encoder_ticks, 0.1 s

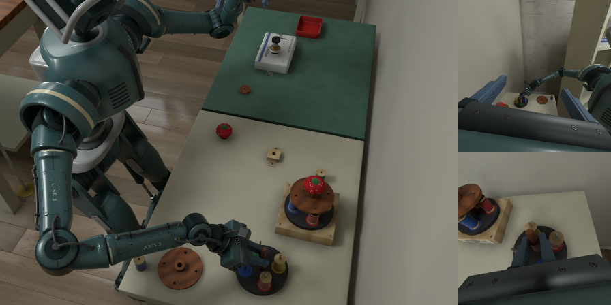R joints 53 63 -69 101 44 -37 -143, 585 -297 919, 74 20 -64, 26 -97 0, 21. L joints 58 42 -6 107 -57 76 -33, 404 157 1335, 10 -99 -7, -97 -8 -23, 110. Torso joints 415. Base. Camera 649 -834 1947, -18 63 -76, 96 27 0
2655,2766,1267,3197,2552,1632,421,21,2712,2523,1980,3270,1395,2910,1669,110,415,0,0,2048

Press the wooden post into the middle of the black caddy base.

2644,2757,1265,3185,2536,1644,429,0,2712,2522,1980,3270,1395,2910,1669,110,415,0,0,2048
